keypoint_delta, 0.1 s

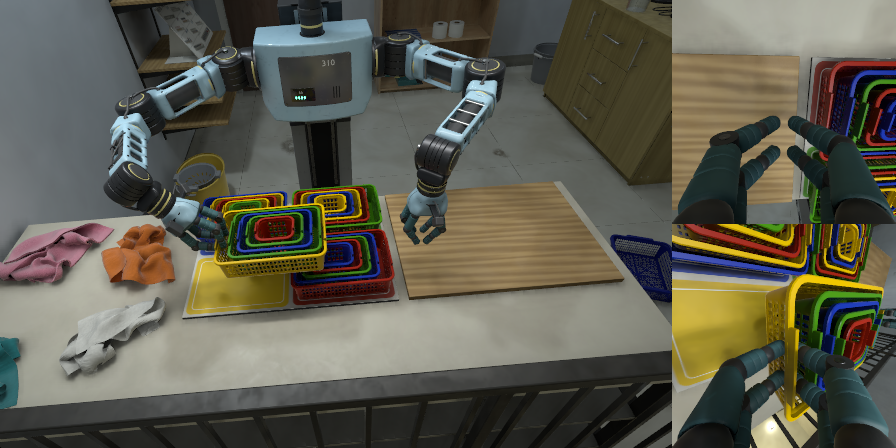R -297 640 624, 61 79 4, 79 -61 7, 0, tips 19 -4 130, 19 8 131, -19 7 131, -19 -5 130. L 163 677 655, -7 100 -1, -100 -7 -7, 7, tips 19 12 131, 19 -12 131, -19 -12 131, -19 11 131. Base. Camera 806, -4 70 72, 100 5 0

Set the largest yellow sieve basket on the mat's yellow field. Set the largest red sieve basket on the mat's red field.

R499500500502499500502498500t500516492i500463468m500463470r500522488 L500500500496500500505500500t500500500i500500500m500500500r500500500 B499452500
